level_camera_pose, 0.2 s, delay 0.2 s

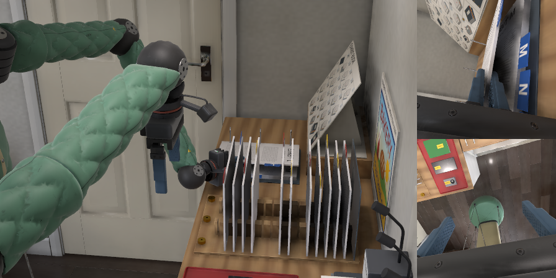R -90 593 1034, 0 100 0, -15 0 -99, 110. L 81 1024 1838, 75 13 65, -3 99 -17, 8. Base. Camera 1081, -1 46 89, 100 2 0
R478648509500600500485500401110 L520756710575513565497599483008 B500500500

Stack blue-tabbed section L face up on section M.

R477648508 L520756710575512565498599484044
